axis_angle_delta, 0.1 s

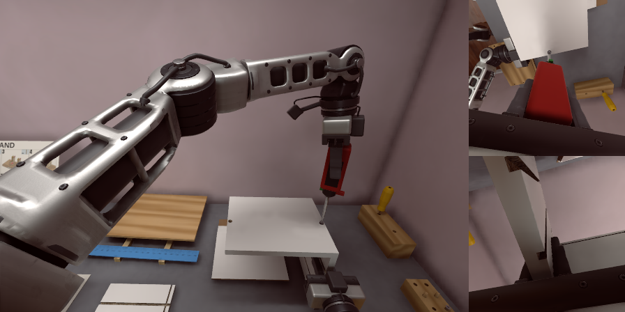R 543 44 901, 87 49 2, -49 87 0, 15. L 563 54 1150, 0 -18 -98, 100 5 0, 42. Base. Head 31 27. Camera 117 48 1370, 77 46 -45, 52 -86 0

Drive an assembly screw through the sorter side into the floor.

right position: 0.0 0.0 -0.1; rotation: 0.23 0.53 0.82 1.3; gripper: 0.0
left position: 0.1 -0.1 -1.1; rotation: 0.24 -0.02 -0.97 2.4; gripper: 3.2
base: 0.0 0.0 0.0
